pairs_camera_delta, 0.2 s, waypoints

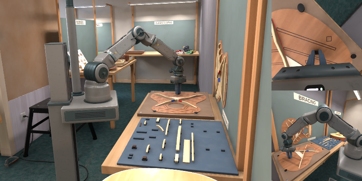R 300 14 1769, 3 97 24, 84 -15 52, 13. Base. Camera 482, -3 -97 -24

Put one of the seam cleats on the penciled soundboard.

position x=+1 y=+5 z=+0 grip=-4 | base forward=+0 left=+0 turn_left=+0.1
